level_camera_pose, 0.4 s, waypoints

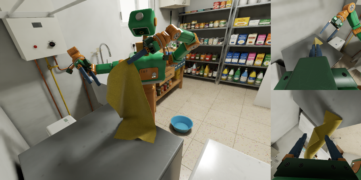R -234 237 584, 54 60 -59, 23 56 79, 65. L -39 139 557, -88 43 -20, -23 -1 97, 2. Camera 510, -4 46 89, 100 9 0
R441559396554560441523556579065 L490535389412543480477499597002

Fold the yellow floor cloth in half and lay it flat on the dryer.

R444560397553562443537544582065 L490535389412543480477499597000
